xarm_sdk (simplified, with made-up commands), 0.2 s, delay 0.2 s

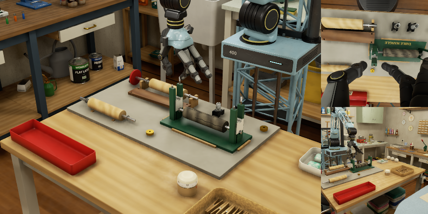R 617 -45 216, 0 0 -100, 5 100 0, 39, tips 0 -33 176, 30 125 156, 0 30 178, -30 125 157. Base. Camera 1923 916 936, -69 -55 -47, -61 79 -2
arm.set_servo_cartesian([617.4, -44.5, 216.2, -179.9, -0.1, 177.1])
arm.set_gripper_position(220)
arm.move_thumb(0.0, -32.7, 175.9)
arm.move_index(30.3, 125.4, 156.4)
arm.move_middle(0.0, 29.9, 178.1)
arm.move_ring(-30.3, 125.1, 156.6)
base.move(0.0, 0.0, 0.0)

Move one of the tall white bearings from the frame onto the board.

arm.set_servo_cartesian([617.4, -44.5, 157.6, -182.1, 0.2, 177.0])
arm.set_gripper_position(221)
arm.move_thumb(0.0, -33.0, 175.9)
arm.move_index(30.3, 125.4, 156.6)
arm.move_middle(0.0, 30.4, 177.8)
arm.move_ring(-30.3, 124.8, 156.4)
base.move(-0.1, 0.0, 0.0)
